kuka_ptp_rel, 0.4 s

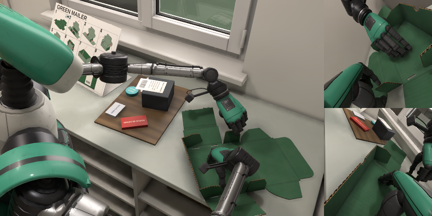R joints 75 44 -75 84 100 -57 -50, 556 -115 795, 2 2 -100, 21 98 3, 96, tips 16 -11 122, 21 104 125, 4 106 125, -13 106 122, -28 104 102. L joints 84 12 -72 45 101 -55 -80, 690 -7 842, 36 -8 -93, 5 100 -7, 17, tips 15 -22 125, 15 -64 125, 6 -44 74, -10 -40 66, -22 -39 60. Torso joints 199. Base. Camera 136 -596 1618, 31 68 -66, 91 -41 1

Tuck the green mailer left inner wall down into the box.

R: GRIP(86.4)
R: SET_thumb({thumb_x -1.3, thumb_y 0.2, thumb_z 0.0})
L: PTP_REL {A1 -0.84, A2 -0.70, A3 0.32, A4 -1.40, A5 -0.03, A6 0.43, A7 -1.35}
L: GRIP(6.1)
L: SET_thumb({thumb_x 0.1, thumb_y -6.3, thumb_z 0.1})
L: SET_index({index_x 0.7, index_y 5.8, index_z 0.2})
